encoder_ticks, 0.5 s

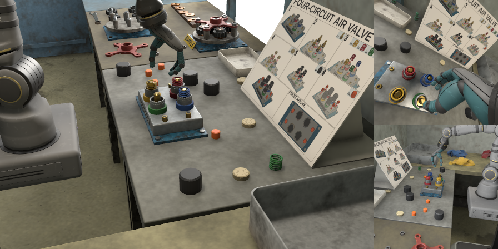R joints 19 -9 10 114 1 57 15, 406 -31 156, -28 19 -94, 88 -35 -33, 37, tips 13 14 105, 20 64 105, 5 64 106. Torso joints 509. Base. Camera 201 -1030 562, 22 84 -49, 96 -27 -2
2264,1950,2165,3343,2058,2692,2218,37,13,14,105,20,64,105,5,64,106,509,0,0,2048

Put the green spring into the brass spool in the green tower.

2294,1969,1993,3334,2281,2571,1671,38,13,14,105,20,64,105,5,64,106,509,0,0,2048
